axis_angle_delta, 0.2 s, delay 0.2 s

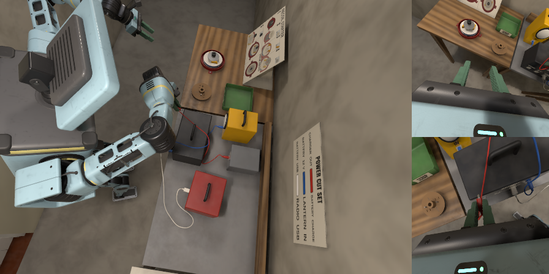R 488 62 971, 41 -28 -87, -59 -81 -1, 11. L 438 418 1088, 70 -14 -70, -20 -98 0, 45. Base. Camera 378 -464 1912, 20 34 -92, 96 -27 11

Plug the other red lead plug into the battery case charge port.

right position: -2.7 1.4 -6.5; rotation: -0.02 0.00 1.00 7.8; gripper: 0.0
left position: 0.0 0.0 0.1
base: 0.0 0.0 0.0
